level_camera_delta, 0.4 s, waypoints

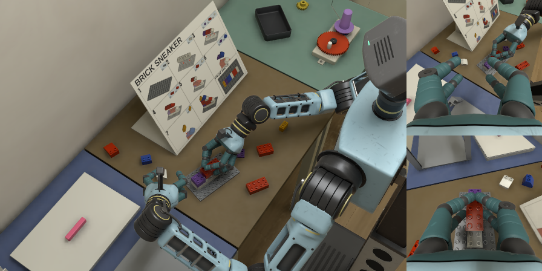R -7 1374 813, -63 58 -52, -64 0 77, 0, tips 19 -5 130, 19 8 131, -19 23 131, -19 -22 131. L -119 1237 690, 8 57 82, 100 -1 -9, 44, tips 19 30 131, 19 -30 131, -19 -31 131, -19 30 131. Base. Camera 1446, -2 83 56, 100 2 0

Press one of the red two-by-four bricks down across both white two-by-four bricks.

R500509500500500500500t500502499i500497498m500496499r500504499 L500500500500500500501t500500500i500499500m500500500r500500500
